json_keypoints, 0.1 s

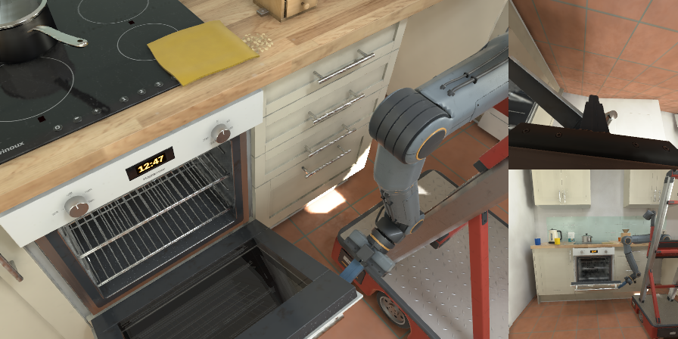R 82 502 417, -2 80 -61, -100 -5 -4, 0. Camera -189 947 1515, 52 -37 -77, -59 -81 -1
{"arm": {"points": [83.7, 406.1, 490.0, 91.6, 502.1, 417.7, 71.6, 501.1, 417.0]}}

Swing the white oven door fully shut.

{"arm": {"points": [99.1, 413.7, 543.1, 113.7, 510.0, 472.2, 93.3, 509.9, 470.8]}}
